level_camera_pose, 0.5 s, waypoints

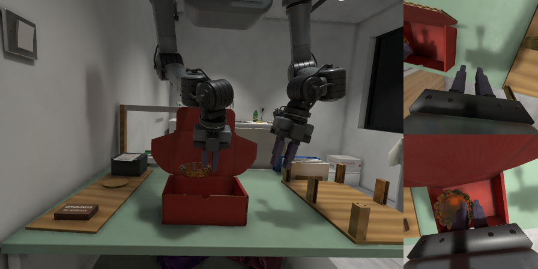R 29 164 582, -1 94 34, 100 0 3, 16. L 227 142 574, -21 98 3, 98 21 0, 24. Base. Camera 1100, 1 12 99, 100 -4 0
R507541396499594534600500503016 L557536394479598503598521500024 B500500500

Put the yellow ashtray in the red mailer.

R507564395499594534600500503000 L557536393
